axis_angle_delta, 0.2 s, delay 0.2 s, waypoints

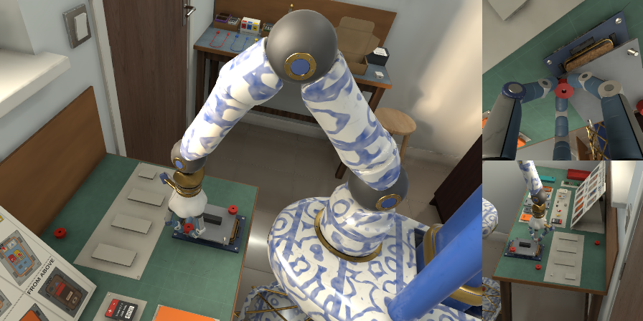R 436 84 46, 0 0 -100, -78 -63 0, 19, tips 0 -15 146, 17 6 146, -18 8 146. Base. Camera 213 526 737, 18 -72 -66, -93 -35 13

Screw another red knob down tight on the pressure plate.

position: -0.2 -0.1 0.1; rotation: -0.04 0.02 -1.00 10.9; gripper: 0.5; thumb: 0.0 1.2 -0.6; index: -2.4 0.1 -1.1; middle: 1.9 -1.3 -1.1
base: 0.0 0.0 0.0
